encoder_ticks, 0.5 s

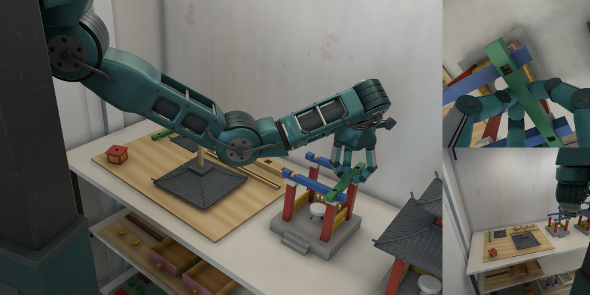R joints 60 51 65 43 -98 118, 430 -447 185, 7 2 -100, -97 -24 -7, 8, tips 0 -6 153, 21 12 151, -6 3 153. Torso joints 646. Base. Camera -465 -523 732, 79 36 -50, 42 -91 2
2736,2624,2782,2535,934,3394,8,0,-6,153,21,12,151,-6,3,153,646,0,0,2048

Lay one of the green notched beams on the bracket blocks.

2713,2595,2847,2470,928,3391,0,0,8,144,8,5,145,13,-8,140,646,0,0,2048
